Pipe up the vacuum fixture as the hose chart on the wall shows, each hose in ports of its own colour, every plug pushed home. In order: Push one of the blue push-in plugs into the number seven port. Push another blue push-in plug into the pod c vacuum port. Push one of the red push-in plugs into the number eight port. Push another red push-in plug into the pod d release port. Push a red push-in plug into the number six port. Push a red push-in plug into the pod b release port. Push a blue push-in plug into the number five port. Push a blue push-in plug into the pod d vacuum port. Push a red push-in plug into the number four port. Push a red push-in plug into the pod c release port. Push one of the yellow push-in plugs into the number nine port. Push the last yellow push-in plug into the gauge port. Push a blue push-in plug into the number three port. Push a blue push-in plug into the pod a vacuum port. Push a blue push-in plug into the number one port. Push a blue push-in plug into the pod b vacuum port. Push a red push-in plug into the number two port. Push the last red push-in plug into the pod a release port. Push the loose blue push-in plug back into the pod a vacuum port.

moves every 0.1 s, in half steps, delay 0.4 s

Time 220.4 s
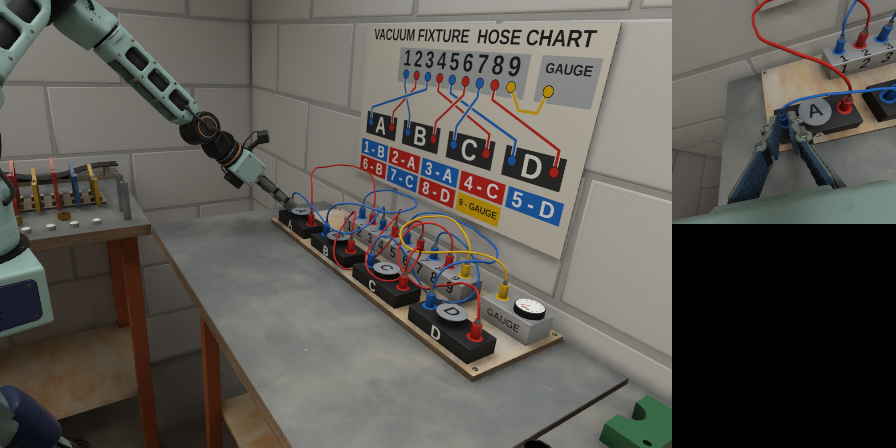C522 R473594524564567538552499415014e376486462

R497500500498500501500
R500496500500500500500
hold
hold
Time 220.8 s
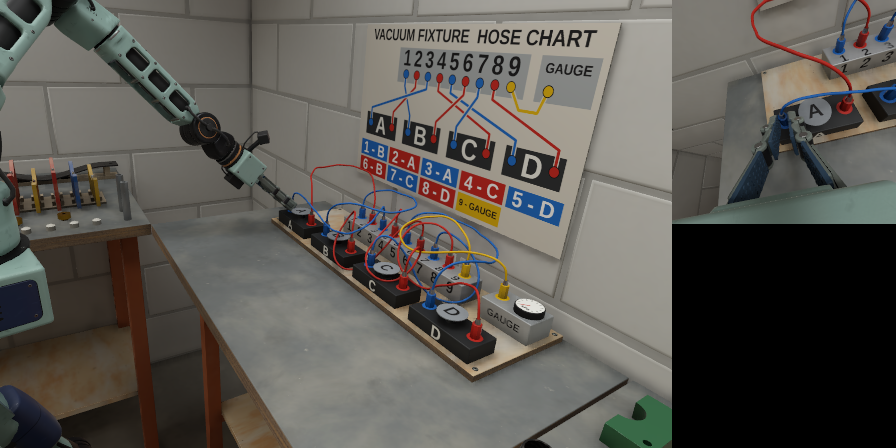C522 R473594524563568538552499415014e377486461

R498496501502500499510
R498496501502500499509
hold
R499500498
hold
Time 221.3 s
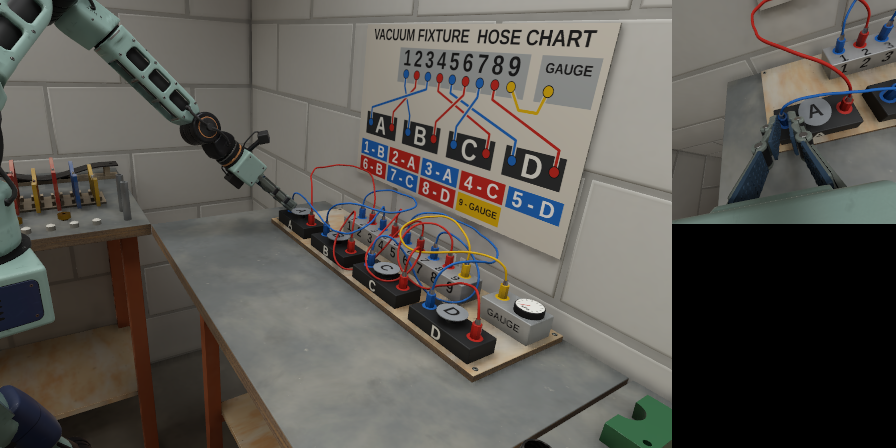C522 R473594524563568538552499414014e376486461

R497498497
R492492494
R482480489
R473468481498500501500
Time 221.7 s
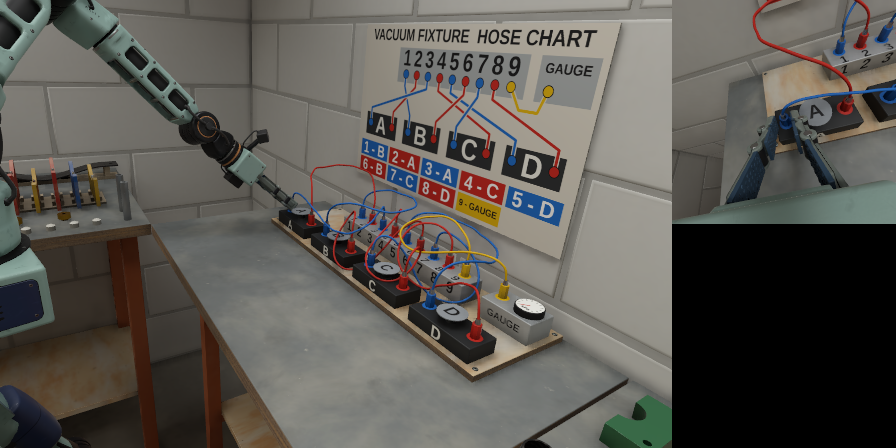C522 R473593524564567538552500415023e376486461

R462454472497500505500
R457442463492500509500
R458434452489500518500
R466428445486500523540
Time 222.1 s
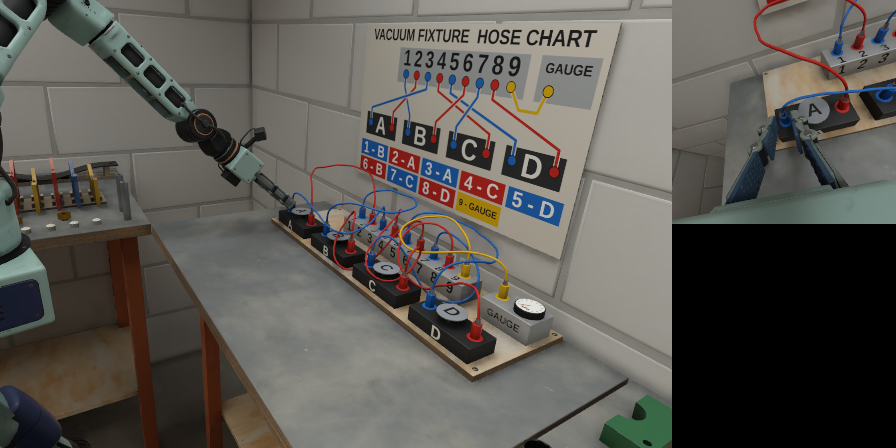C522 R471591523564567538552500415023e374484460

R476426439482502529540e506436428
R479424436479502531540e515444432
R479424436481500533540e523450438
R482426436481500533533e527460445
